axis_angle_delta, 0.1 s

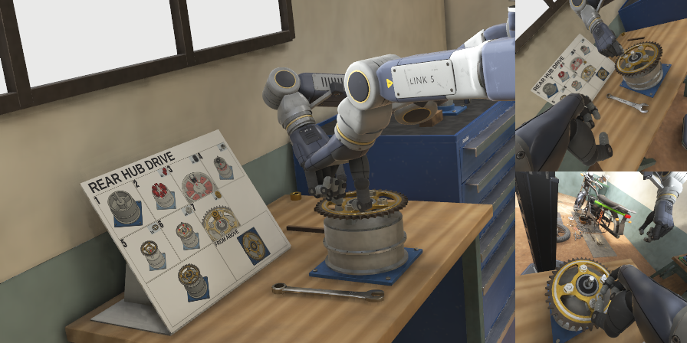R 467 -62 153, -20 -11 -97, -51 86 0, 5, tips 18 32 106, 18 60 108, 7 45 62, -10 42 56, -22 41 51. L 393 220 202, 0 0 -100, -76 65 0, 15, tips 18 -26 106, 17 -68 108, 6 -43 74, -10 -40 66, -21 -39 60. Base. Camera 171 1263 544, 32 -92 -24, -95 -29 -12

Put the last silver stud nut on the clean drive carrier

right position: 0.0 -0.3 -0.7; gripper: 0.0; thumb: 0.0 0.4 -0.2; index: 0.1 -0.6 -0.3; middle: 0.0 0.0 0.0; ring: 0.0 0.0 0.0; little: 0.1 -0.1 0.1
left position: 0.0 0.0 0.0; gripper: 1.5; thumb: 0.1 0.0 0.0; index: 0.0 0.0 0.0; middle: 0.0 0.0 0.0; ring: 0.0 0.0 0.0; little: 0.0 0.0 0.0
base: 0.0 0.0 0.0
